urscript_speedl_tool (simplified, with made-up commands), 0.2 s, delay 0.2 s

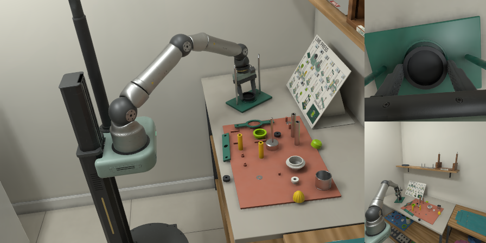R 195 1046 1817, 10 98 -18, -86 0 -50, 70. Base. Camera 1086, -7 54 84, 99 13 0

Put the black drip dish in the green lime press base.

speedl(in_tool([0.010, 0.000, 0.002, 0.00, 0.00, 0.00]), a=5)
rq_move(116)
set_base([0.000, 0.000, 0.00])
